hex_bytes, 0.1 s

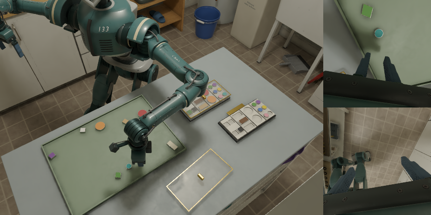R -710 788 943, 0 100 0, -88 0 47, 110. L -79 893 434, 1 100 1, -2 -1 100, 32. Base. Camera 958, 0 79 61, 100 0 0

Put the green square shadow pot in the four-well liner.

8008008008008008000008FD7818077FF7F3850B49800800800
